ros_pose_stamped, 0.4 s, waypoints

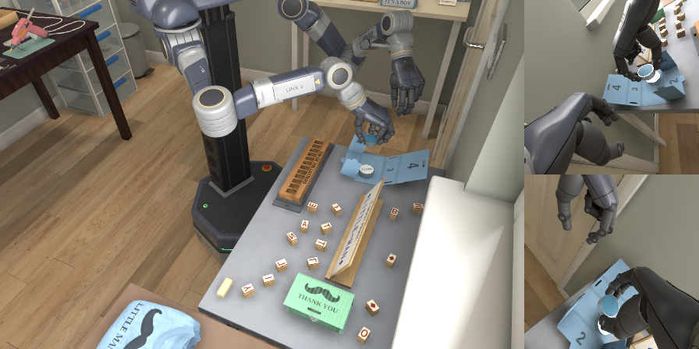R 550 63 96, 0 -1 -100, 72 69 -1, 32, tips 15 24 124, 24 71 125, 6 71 125, -10 42 56, -22 41 51. L 527 215 114, 8 -5 -100, -85 51 -9, 34, tips 15 -22 124, 24 -71 126, 6 -71 125, -10 -41 65, -21 -39 59. Base. Camera 1027 -681 779, -58 44 -69, 64 76 -6
right_pose: {position: {x: 0.5498, y: 0.0625, z: 0.0962}, orientation: {x: 0.392, y: 0.920, z: -0.005, w: 0.001}}
right_gripper: {position: 0.0323}
right_thumb: {thumb_x: 0.0154, thumb_y: 0.0237, thumb_z: 0.1241}
right_index: {index_x: 0.0238, index_y: 0.0708, index_z: 0.1253}
right_middle: {middle_x: 0.0063, middle_y: 0.0714, middle_z: 0.1249}
right_ring: {ring_x: -0.0100, ring_y: 0.0422, ring_z: 0.0561}
right_little: {little_x: -0.0217, little_y: 0.0415, little_z: 0.0513}
left_pose: {position: {x: 0.5270, y: 0.2155, z: 0.1141}, orientation: {x: -0.493, y: 0.869, z: -0.040, w: 0.022}}
left_gripper: {position: 0.0337}
left_thumb: {thumb_x: 0.0149, thumb_y: -0.0224, thumb_z: 0.1242}
left_index: {index_x: 0.0241, index_y: -0.0711, index_z: 0.1255}
left_middle: {middle_x: 0.0065, middle_y: -0.0711, middle_z: 0.1250}
left_ring: {ring_x: -0.0096, ring_y: -0.0407, ring_z: 0.0655}
left_little: {little_x: -0.0211, little_y: -0.0391, little_z: 0.0591}
base: {forward: 0.0000, left: 0.0000, turn_left: 0.000}

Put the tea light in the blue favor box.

right_pose: {position: {x: 0.5485, y: 0.0724, z: 0.0290}, orientation: {x: 0.393, y: 0.920, z: -0.003, w: 0.001}}
right_gripper: {position: 0.0179}
right_thumb: {thumb_x: 0.0156, thumb_y: 0.0308, thumb_z: 0.1229}
right_index: {index_x: 0.0234, index_y: 0.0674, index_z: 0.1247}
right_middle: {middle_x: 0.0062, middle_y: 0.0679, middle_z: 0.1239}
right_ring: {ring_x: -0.0105, ring_y: 0.0418, ring_z: 0.0566}
right_little: {little_x: -0.0211, little_y: 0.0406, little_z: 0.0519}
left_pose: {position: {x: 0.5271, y: 0.2152, z: 0.1143}, orientation: {x: -0.493, y: 0.869, z: -0.039, w: 0.022}}
left_gripper: {position: 0.0329}
left_thumb: {thumb_x: 0.0150, thumb_y: -0.0222, thumb_z: 0.1242}
left_index: {index_x: 0.0241, index_y: -0.0712, index_z: 0.1255}
left_middle: {middle_x: 0.0064, middle_y: -0.0705, middle_z: 0.1254}
left_ring: {ring_x: -0.0097, ring_y: -0.0407, ring_z: 0.0657}
left_little: {little_x: -0.0206, little_y: -0.0391, little_z: 0.0582}
base: {forward: 0.0000, left: -0.0001, turn_left: 0.000}
